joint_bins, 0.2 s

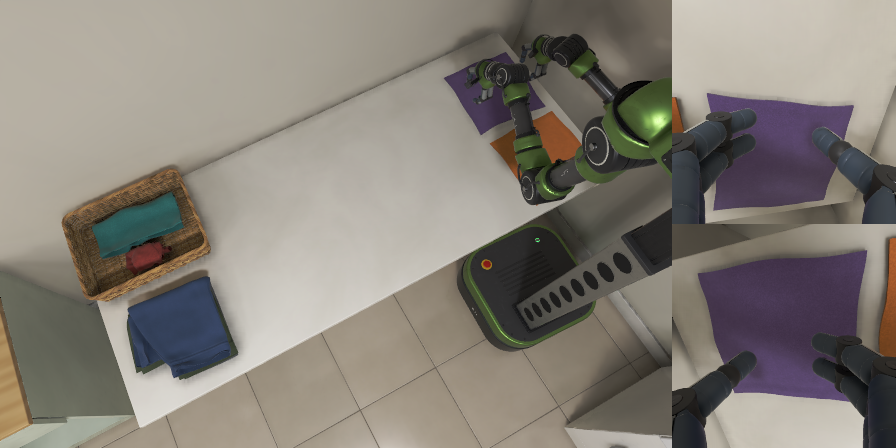R joints -18 8 97 -18 -56 -158, 608 -96 166, 21 -1 -98, -98 3 -21, 45, tips 0 -32 146, 12 31 147, -12 31 146. L joints -15 7 99 -16 -55 -160, 606 119 166, 21 1 -98, 98 4 21, 46, tips 0 32 145, 12 -31 146, -12 -31 146. Torso joints 744. Base. Camera -144 943 1560, 34 -12 -93, -42 -91 -3

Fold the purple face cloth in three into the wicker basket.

128 128 127 128 128 128 93 128 128 128 128 128 128 128 128 128 128 128 127 128 128 128 92 128 128 128 128 128 128 128 128 128 128 128 118 128
